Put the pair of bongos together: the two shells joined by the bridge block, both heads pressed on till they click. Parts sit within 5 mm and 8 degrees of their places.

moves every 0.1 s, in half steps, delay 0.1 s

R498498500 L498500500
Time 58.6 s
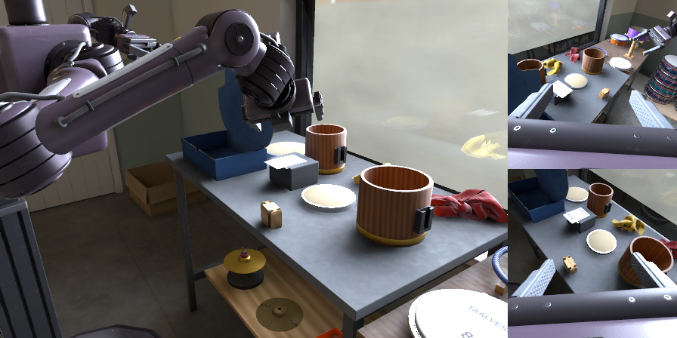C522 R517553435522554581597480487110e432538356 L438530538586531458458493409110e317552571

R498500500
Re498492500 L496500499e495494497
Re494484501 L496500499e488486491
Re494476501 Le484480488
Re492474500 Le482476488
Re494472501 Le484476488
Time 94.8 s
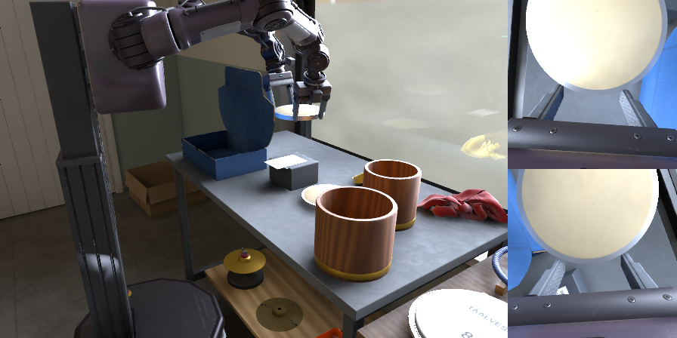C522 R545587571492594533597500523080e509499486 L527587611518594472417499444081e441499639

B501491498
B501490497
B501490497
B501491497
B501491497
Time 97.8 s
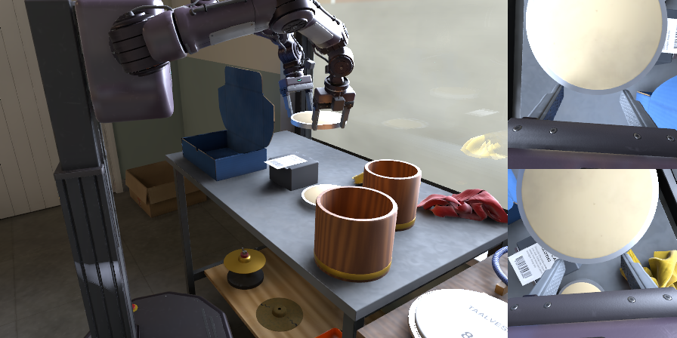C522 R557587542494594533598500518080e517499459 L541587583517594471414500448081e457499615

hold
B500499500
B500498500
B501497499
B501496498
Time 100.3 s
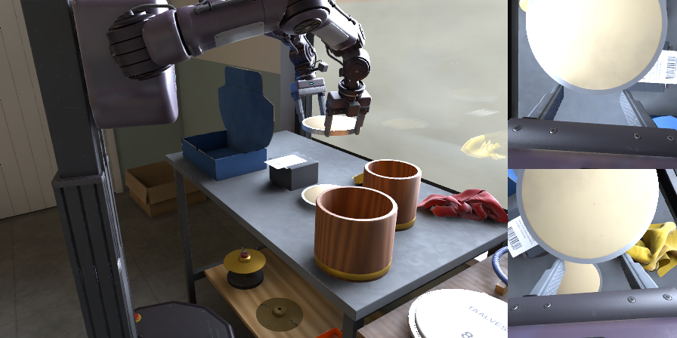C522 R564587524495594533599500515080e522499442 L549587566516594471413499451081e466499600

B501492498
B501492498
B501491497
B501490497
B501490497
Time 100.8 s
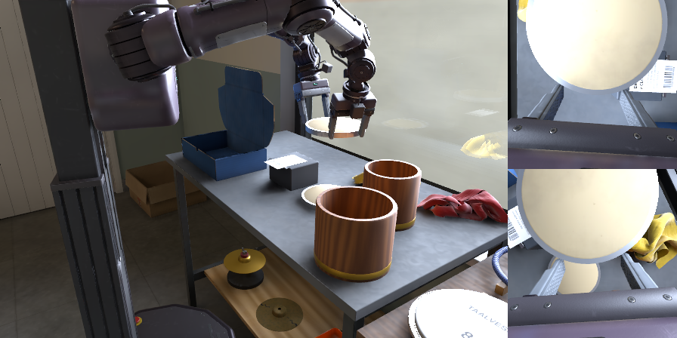C522 R566587518495594533599500514080e523499437 L552587560516594471412499452081e468499596

B501491498
B501491498
B501491497
B501492497
B501493498
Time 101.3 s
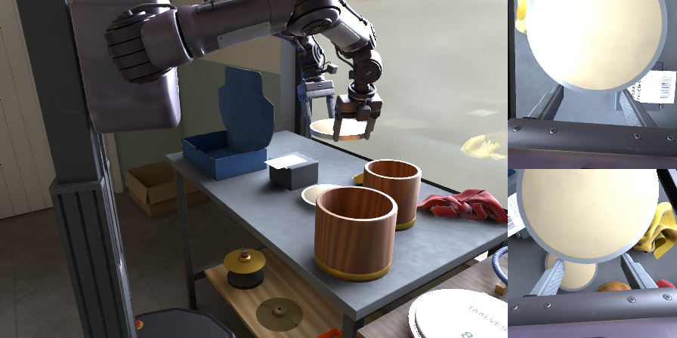C522 R568587512496594533599500513080e524499431 L554587554515594471412499453081e471499590

B501494499
B501495499
hold
hold
B500498499
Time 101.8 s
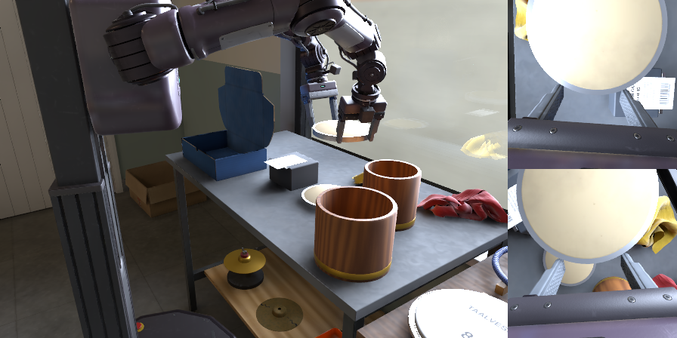C522 R569587508496594533599500513080e525499428 L556587551515594471412500453081e473499587

B500496499
B501494498
B501492498
B501493498
hold
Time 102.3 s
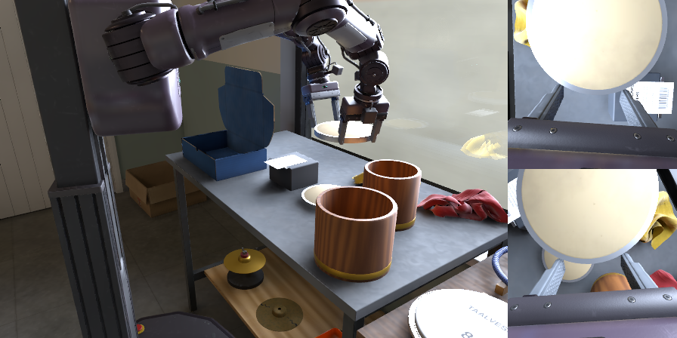C522 R570587505496594533599500512080e526499425 L557587547515594470412499453081e475499585

hold
hold
hold
hold
R496496501
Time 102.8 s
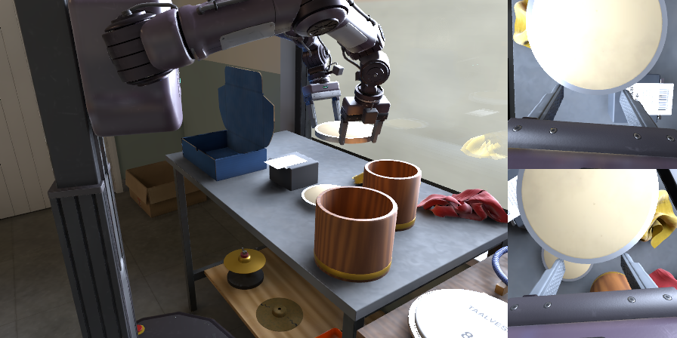C522 R570587505496594533599500512080e526499424 L557587547515594470411499453081e475499584

R494492499 L499490487
R494472492502500500500 L498472481
R491454477 L495454468
R484450447502502500500 L490450436499504498500
R478458417 L487458407
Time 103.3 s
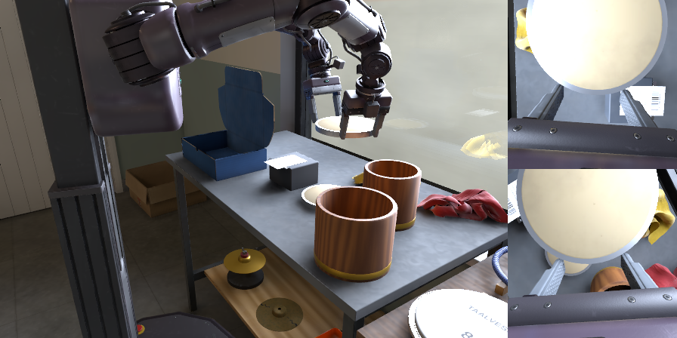C522 R570581501496594533599500512080e525496421 L557581543515594470411500454081e474497584

R478472398502502500500 L487472388500504500500
R477486394 L486484384
R477496396502502500500 L486494386498504500500
R477500398 L485500388
R475504398501502502500 L483504387498504500500
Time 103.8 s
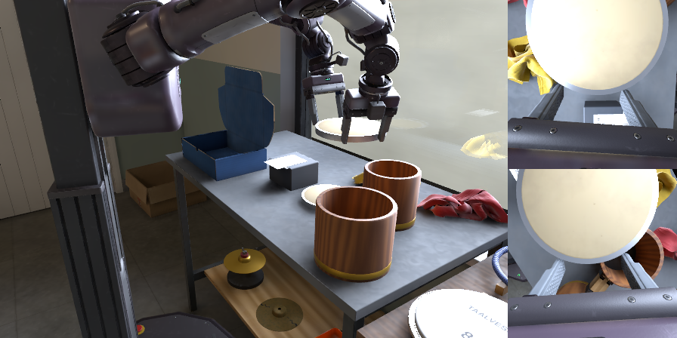C522 R565576472498594533600499509080e520491394 L553576515514595471410500456081e480494577

R475508398501502502500 L483508387498506500500
R475510398502502500500 L483508387e542506442
R477512398502502500500 L483510387e542506436
R477512398e454530432 L483512387497504497500e541512431
R474514400502502500500e453538438 L485514388497506497500e537514429
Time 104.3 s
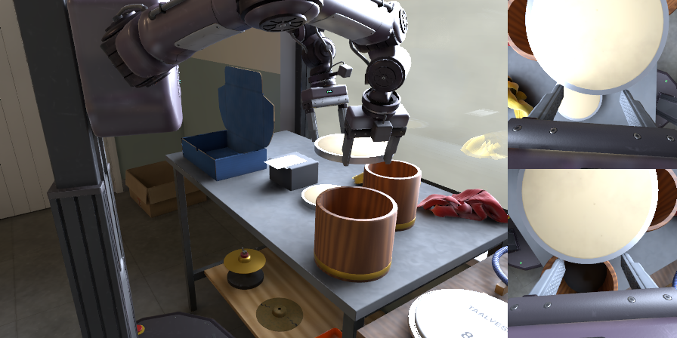C522 R560580443498594534600500506080e508495371 L549580486513595471409500458081e491495563

R476516402e450540443 L485514390
R476520402500502500500e452542452 L484516392496504499500
R475524404e450534458 L484522394496504499500
R477528415 L485528404496504499500
R483532443502500500500 L489532432
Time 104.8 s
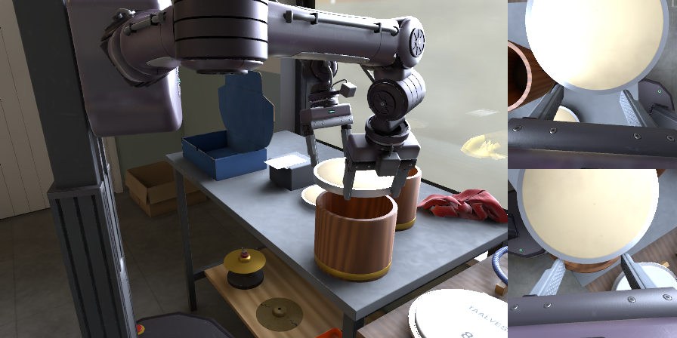C522 R554586414499594534600499504080e492505355 L545586457512595470408500461081e499499543

R488532471 L493530459
R492518492 L496516481
R493504503
hold
hold
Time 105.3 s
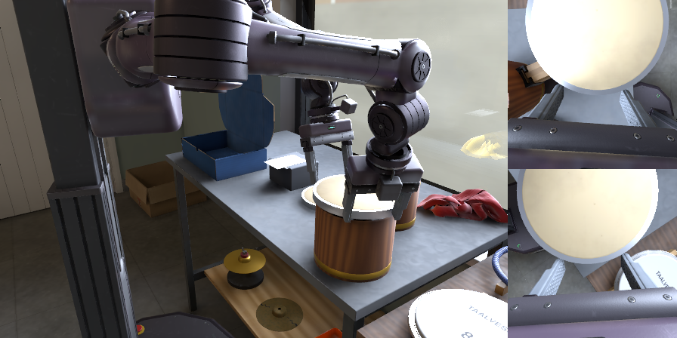C522 R553591407499594534600500503080e487509352 L544592450512594469408499461081e501504535

hold
L499496496498502500500
hold
R494498509 L499498498
R493504511502498500500 L498502500499502498500
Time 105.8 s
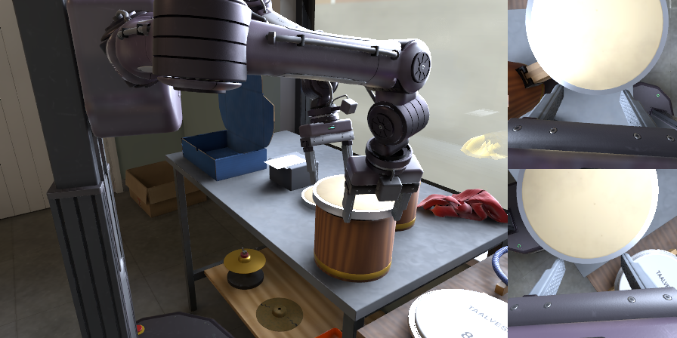C522 R553592407499594534600500503080e487509352 L544592450512594469408499462081e501504535

R495510513 L498506501
R495514511 L498512500500500498500
R494516509 L497516497
R494516507 L497516495
R495512505 L499512498
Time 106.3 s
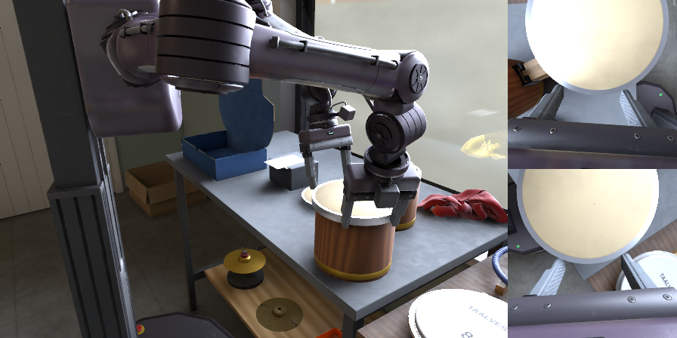C522 R553596408499594534600500503080e488510352 L544595451513595471408500461081e502505535

R497504497 L496502507
R498494489 L494492515
R500476492 L495476513
R498464501 L497464503
R496470518 L503472488
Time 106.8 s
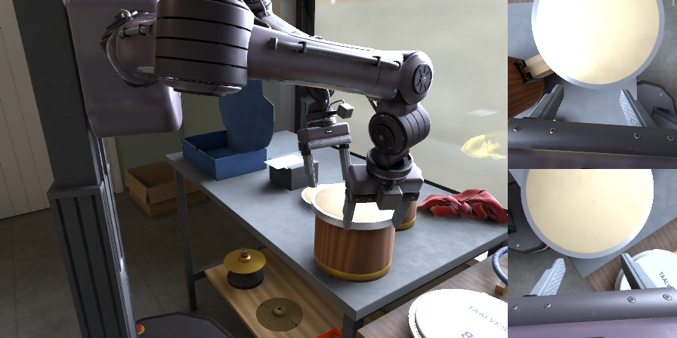C522 R553595406499594534600500503080e488510352 L543594453513594470408500462080e501505537

R495484530 L508486473
R494496542 L513496462
R494504542 L513502462
R496510526 L507510479
R496514509 L501514496
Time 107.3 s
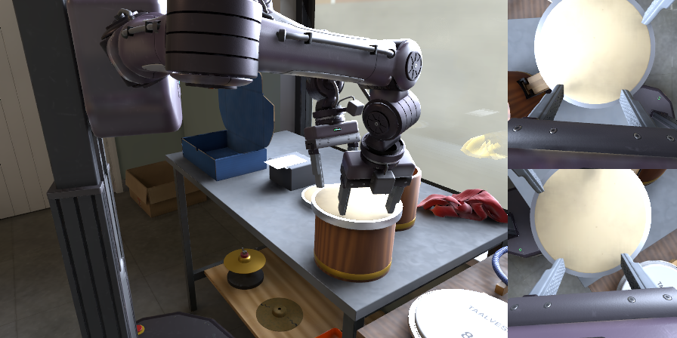C522 R553592415499594534600500504080e490509354 L546591444513595470408500462080e502504529

R495514503 L498514501498500500500
R498512501 L497512503
R498518501 L498516501
R498520501 L498518501
hold
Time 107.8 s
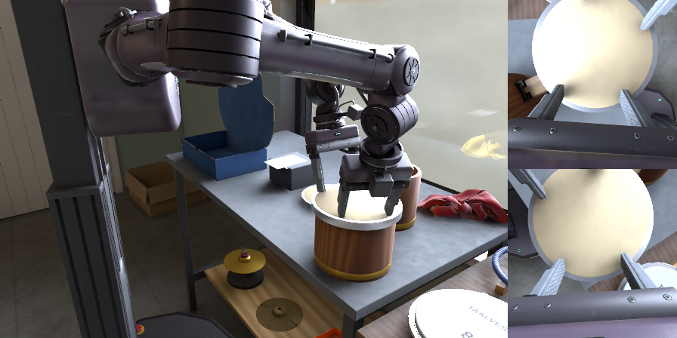C522 R552593415499594534600500504080e491509354 L547593444513594469408500462080e502506528

L496518501
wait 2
R496498501 L496494501
R497476505 L497468505502502500500
R493458523502506499500 L502442519500510500500
R485452546500510498500 L500434543500518500500
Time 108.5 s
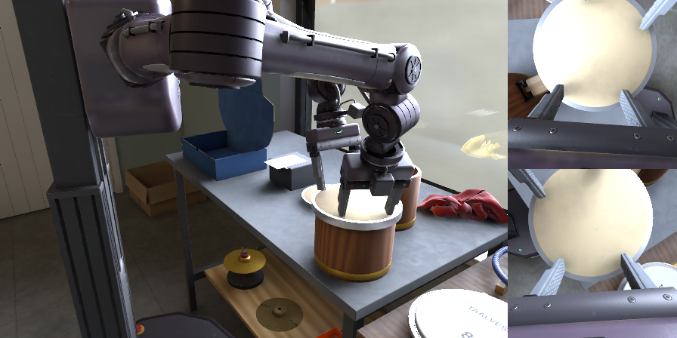C522 R553592415498594534600500504080e491509354 L547591445512594469407500462080e502504529

R481466574500512500500 L506456573498524500500
R483482592500514500500 L515484596498526500500
R485492599500516500500 L521506605500526500500
R485496599500518500500 L519516603500526500500
R481500598500518500500 L518522599500528500500
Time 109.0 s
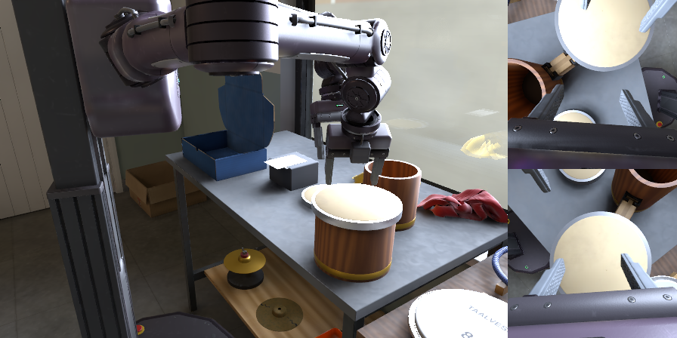C522 R549585436503594535600500491080e497506358 L550583465506594467401500484080e499497544

R479502598500516500500e554482552 L516526598500528500500
R479508598500516500500 L516530600500526500500
R482514596500516500500 L518534601500526500500
R482528594500516500500 L516538600500528500500
R484540587500518498500 L517540596500528500500
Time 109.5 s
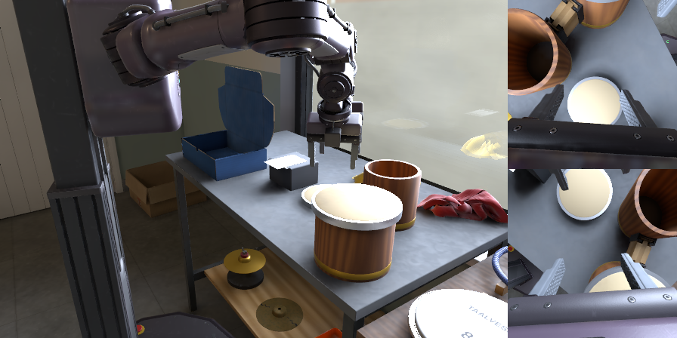C522 R545586460508594533597500477080e511503373 L556590490498594466400500507080e496498554

R485556574500518498500 L516546592500526500500
R487570563500516500500e539530571 L513552587500526500500
R490580543500516500500e529536560 L510560580500526500500
R494584527500514500500 L511566568500526500500
R497570512500512500500 L505562542502520500500
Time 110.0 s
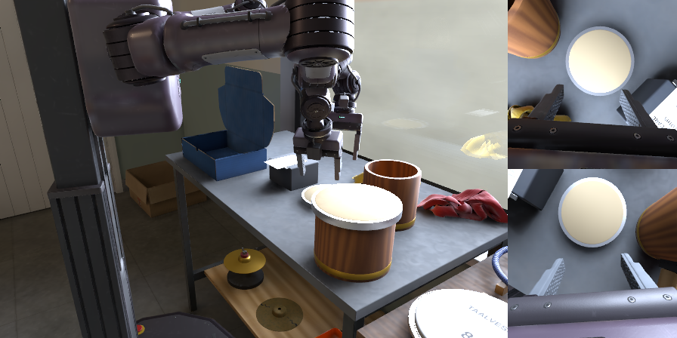C522 R542601481513594531592500461080e523509392 L561603516488594468406500533080e498505553

R499548504502508499500 L500548518502514499500
R496526499502504499500 L497526505500508498500
hold
hold
hold
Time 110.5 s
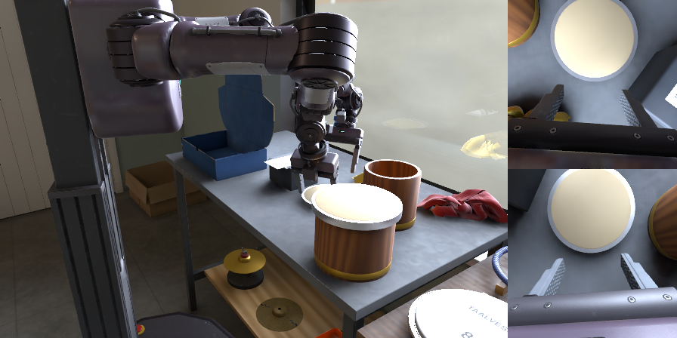C522 R541616484516594531589500454080e525516396 L562616524484594470411500546080e500513548

hold
hold
R500498500
R500498500
hold
hold
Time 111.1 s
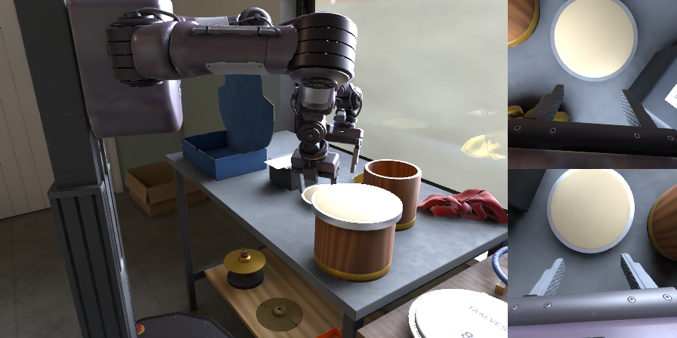C522 R542616484516594531589500454080e525516396 L562616524484594470411500546080e500513548

R500520502 L495518497
R503540505498500500500 L494538490
R503550505 L494550488
R503548505 L494550488
R501536504 L492538490
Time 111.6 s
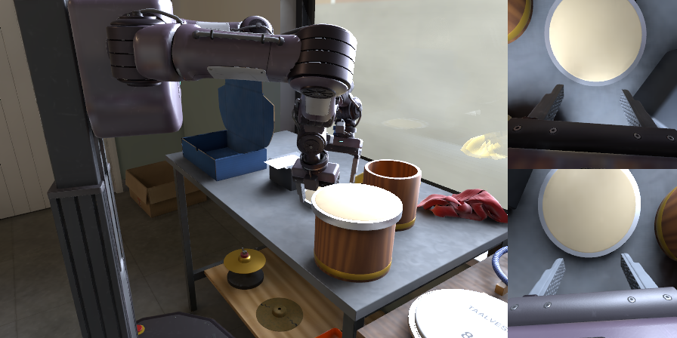C522 R543625485516594530589500454080e525520399 L562624522484594470411499546080e500518546

R501522506 L492522492
R502510509 L492508492
R504500511 L490502489
R504498509 L494498492
R503498507
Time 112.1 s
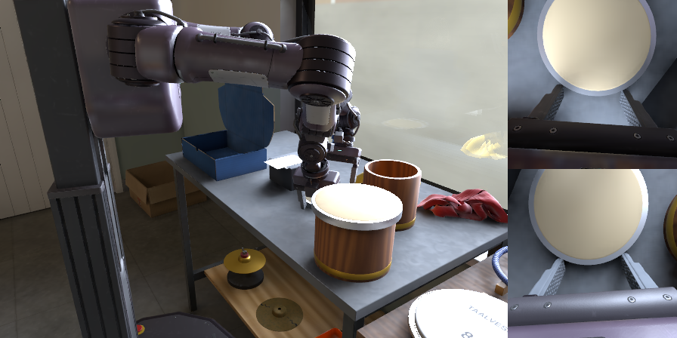C522 R543629487515594530589500454080e526524402 L561629520484594470411500546080e501522545

hold
hold
R503474505502498499500 L491474494498498501500
R505446503502494499500 L491446496498494501500
R512416501502486499500e499448485 L486420497498486500500
R517400496502476499500 L482404496498476500500
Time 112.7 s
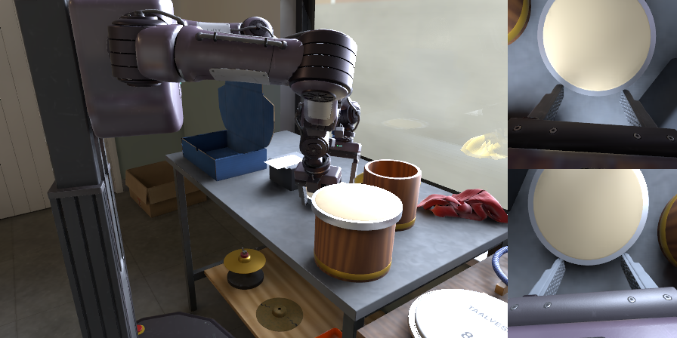C522 R544624487515594530590500456080e526521401 L561624520485594470410500544080e500517547

R524392495502472499500 L485394494498472501500
R528392494502472500500 L488394489498472501500
R535394490502472500500 L495396485498474501500
R541398485502474499500 L501400478498474501500
R551406477502474499500 L512408466498474501500
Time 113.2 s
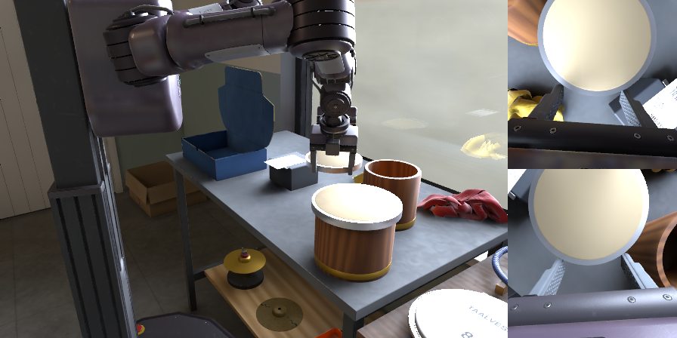C522 R551597483506594532598500480080e523505394 L559597520494594468402500520081e493499561

R561420469502474499500 L525422456498474501500
R573446460502474499500 L537450445498474501500
R581474451502474500500 L548476437498476501500
R586500450502476500500e509494531 L553500432496476501500
R586516450502476499500e516502547 L553516432496476499500
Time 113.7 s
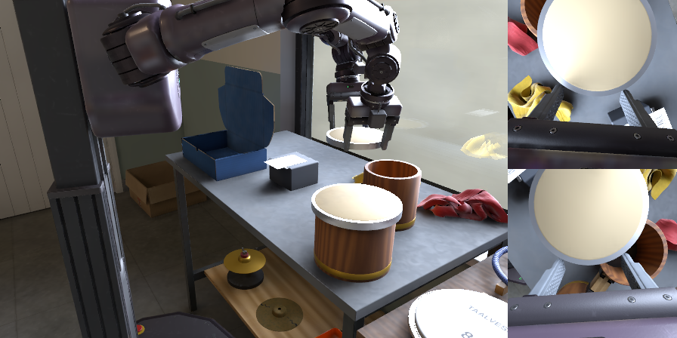C522 R569581472497594533600501505080e521497394 L567580509502595467400500494081e494494555

R580526455502476499500 L548528433498476500500
R571534459502476499500 L543534438498476500500
R549536474502480499500 L527538455496482499500
R527534492502488499500 L512536474497488497500
R505520503500494498500 L501520488
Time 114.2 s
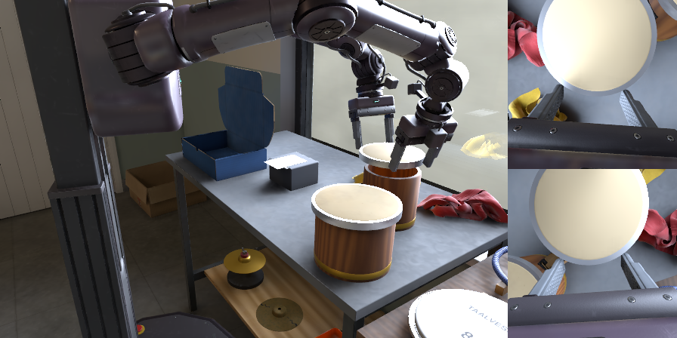C522 R590589458490594532596501527080e526500408 L580589494508594468404499472081e501504539

R496506507 L496504493
L496498493498500500500
hold
hold
hold
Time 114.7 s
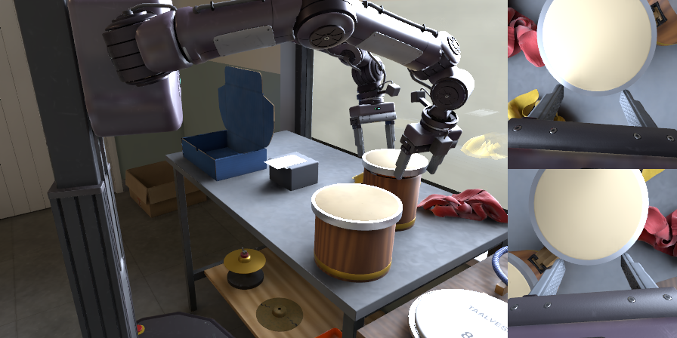C522 R592592458490594531596500530080e526503411 L581592493510594468405500470081e501506538

hold
hold
R486500507504500499500 L490498491
R485504505 L486502491
R486510505 L490510491500500498500
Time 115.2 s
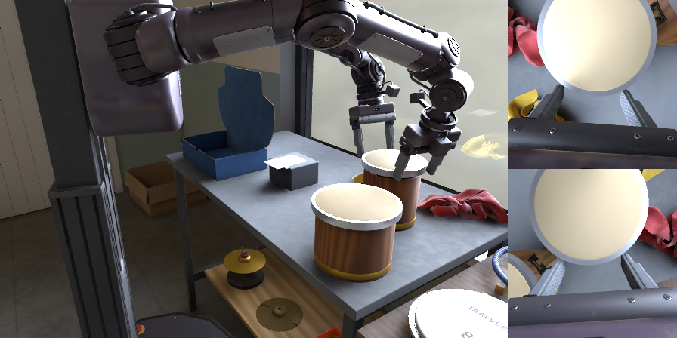C522 R591593457490594532596500529080e526503409 L580592493510594468405500470081e501506538

R490516508 L494516492
R492516508 L497516495
R494512507 L497514495
R496504499 L493506504
R498494491 L491494512
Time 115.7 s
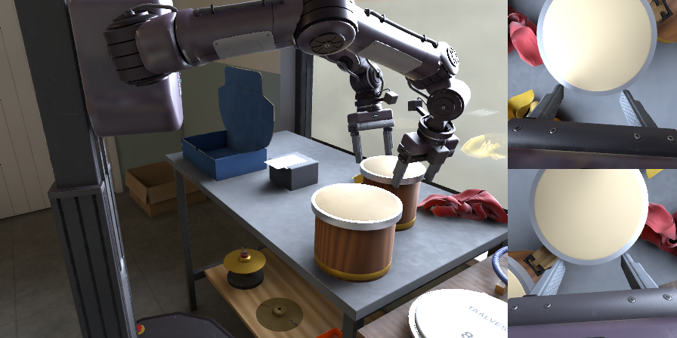C522 R591597457490594533595500530080e526505408 L580597493510595469405500470081e502508539

R498476489 L491476512498500500500
R497464497 L495464505
R491470514 L501468488
R487484530 L504484472
R485494540 L509496461
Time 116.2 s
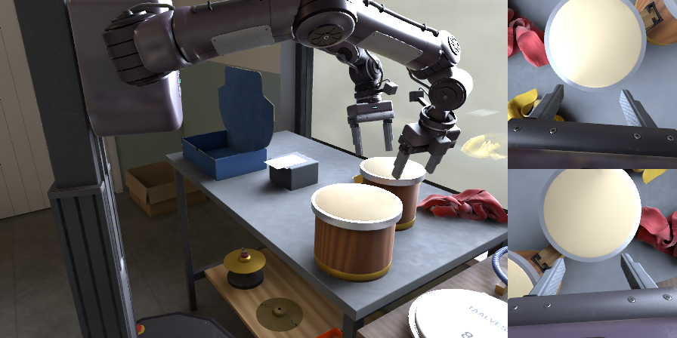C522 R590591458490594533596499530080e526502407 L580591492511594468405500470080e501505540

R484502543 L511504460
R487510528 L506510475
R491514510 L497514493
R495514503 L493514503
R496514501 L493514503
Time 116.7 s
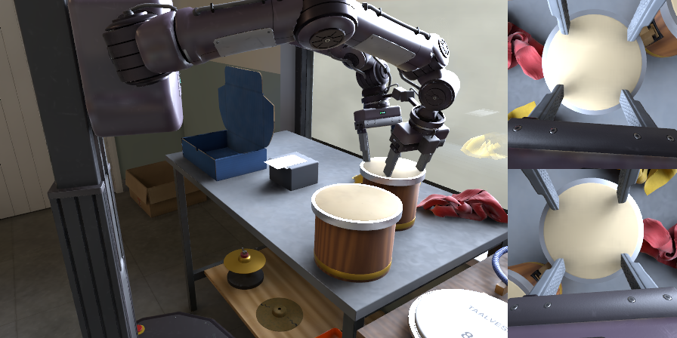C522 R588593465490594534596500530080e526503410 L582593485511594468405500470080e502508532

R496516501 L493514503
R496520501 L493518503
hold
hold
hold
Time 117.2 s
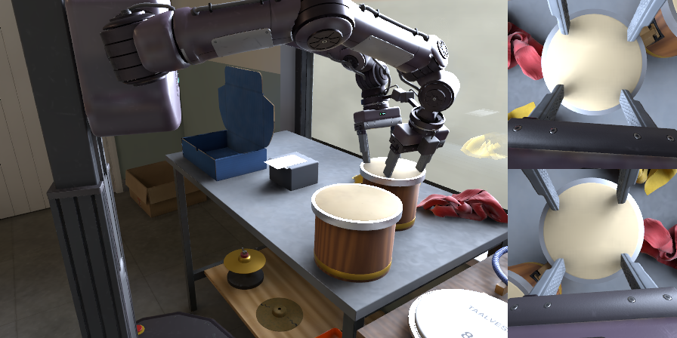C522 R588594465490594534596500530080e527504411 L582593485511594468405501470080e502509531

R496500501 L493498503
R494478499 L493476504
R490448489 L483448510
R480426473 L469426519
R467426455 L450426531
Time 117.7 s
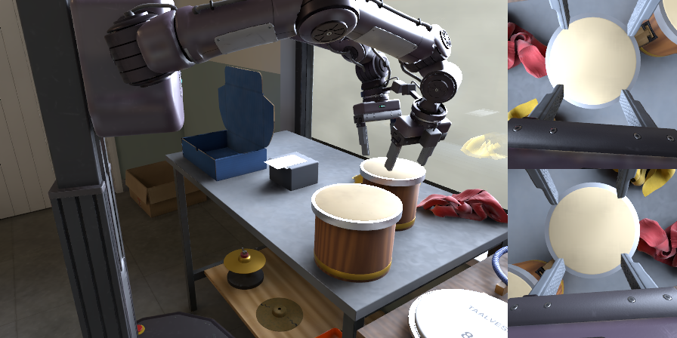C522 R588587463490594533596500530080e526500408 L581587486510594468405500470080e502505534

R464436444 L441436540
R467446439 L441446542
R470452442 L445454541
R474462455 L455464533
R479474468 L465474525
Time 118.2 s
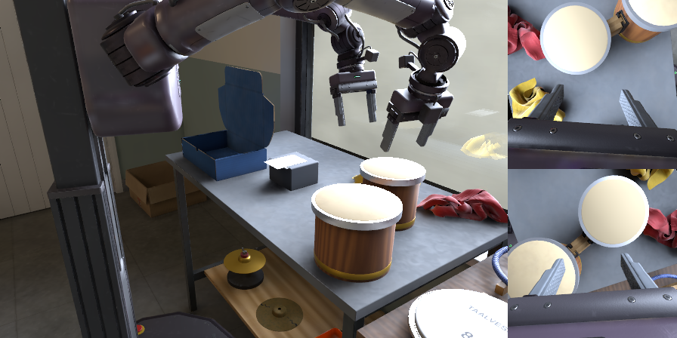C522 R579571448491594533596499529080e518489391 L567571497511594468405501470080e494491555

R488486483 L480486514
L493496504
hold
hold
hold
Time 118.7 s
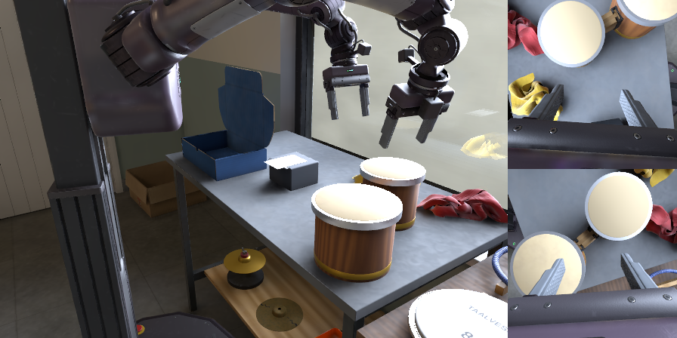C522 R578568444490594533596499530080e515487388 L564568499510594468405500470080e491489559

R496498501
R496498501 L495498503
R494498501
hold
hold
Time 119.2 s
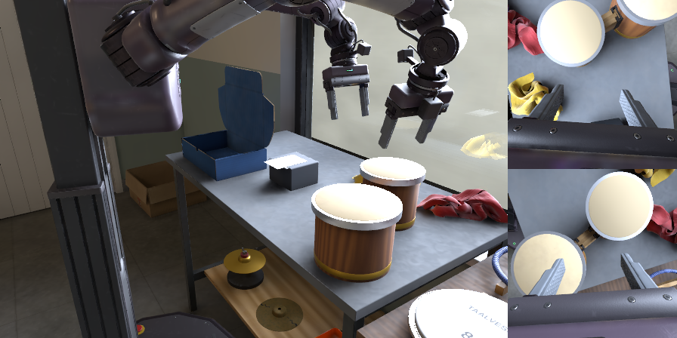C522 R577568444490594533596500530080e515487387 L563568499510594468405500470080e490489559

hold
hold
hold
hold
hold
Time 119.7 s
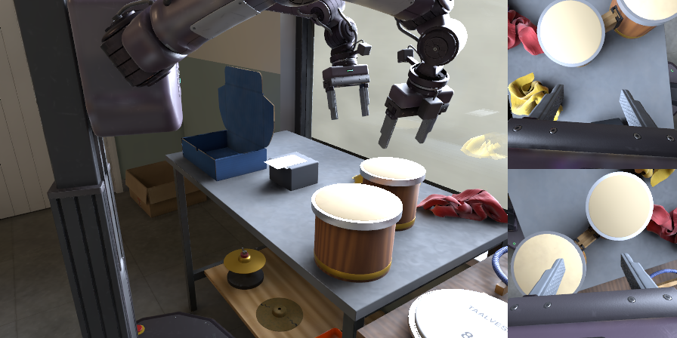C522 R577568444490594533596500530080e515487387 L563568499510594468405500470080e490489559

hold
hold
hold
hold
hold
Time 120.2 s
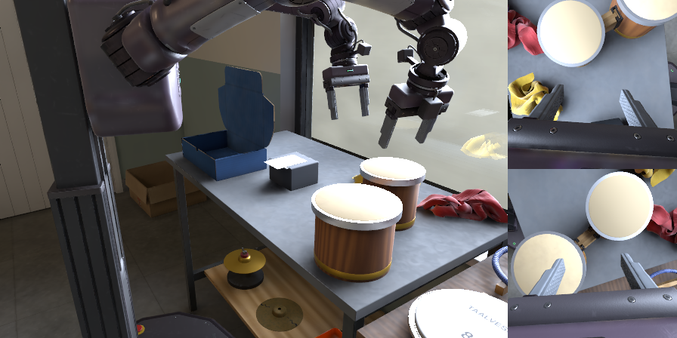C522 R577568444490594533596500530080e515487387 L563568499510594468405500470080e490489559

done
